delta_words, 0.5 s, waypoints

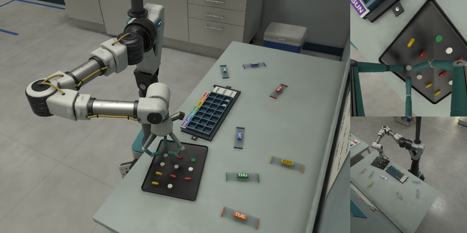R -97 885 742, 0 100 0, -3 0 -100, 28, tips 0 -20 168, 18 10 167, -17 10 167. Base. Camera 1744, -5 68 74, 100 7 0

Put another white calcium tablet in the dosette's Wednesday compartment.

R right 1 down 28 tipaway 0 open 1t500500500i500500500m500500500 B500500500
